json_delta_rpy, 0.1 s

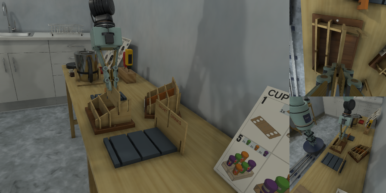R 748 -83 154, 0 -36 -93, 100 1 0, 5. Base. Camera 533 -879 440, 39 84 -38, 91 -41 4

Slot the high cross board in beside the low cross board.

{"arm": {"position": {"x": 0.1, "y": 0.0, "z": -7.6}, "grip": 0.00}}
